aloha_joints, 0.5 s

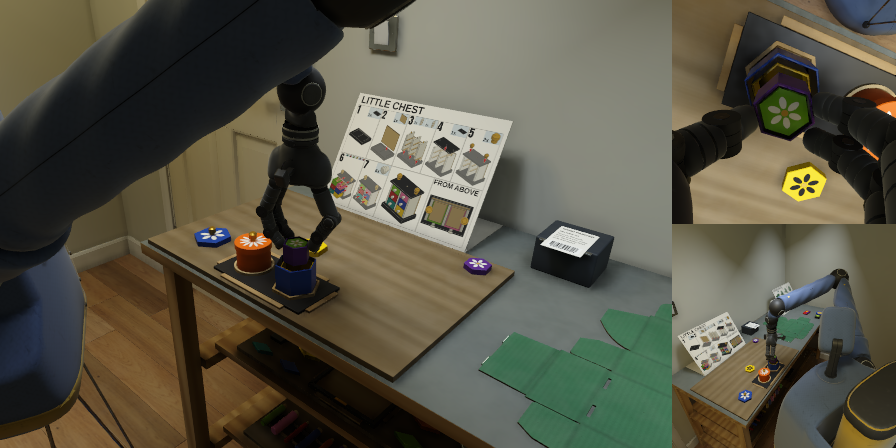R joints 130 30 -108 129 -68 30 53, 552 -61 117, -2 3 -100, -72 69 4, 36, tips 0 -31 177, 15 29 178, -15 27 177. Torso joints 430. Base. Camera 300 -876 545, 33 84 -42, 93 -36 2
[2.278, 0.527, -1.893, 2.243, -1.189, 0.515, 0.917, 0.24, 0.000, -0.031, 0.177, 0.015, 0.029, 0.178, -0.015, 0.027, 0.177, 0.430, 0.000, 0.000, 0.000]

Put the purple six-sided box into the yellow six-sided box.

[2.259, 0.523, -1.912, 2.253, -1.173, 0.481, 0.925, 0.13, 0.000, -0.029, 0.176, 0.015, 0.025, 0.177, -0.015, 0.027, 0.177, 0.429, 0.000, 0.000, 0.000]
